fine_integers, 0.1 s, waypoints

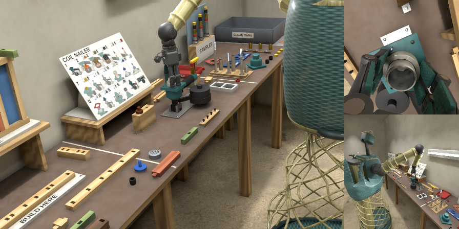R 681 -320 163, -1 1 -100, 52 -85 -1, 56. Base. Camera 274 1486 845, 21 -88 -42, -98 -19 -9
68129,-32002,16305,-30148,-8489,140,5639,0,0,0

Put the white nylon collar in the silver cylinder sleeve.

68387,-31996,16305,-30213,-8497,-50,5097,0,2,9
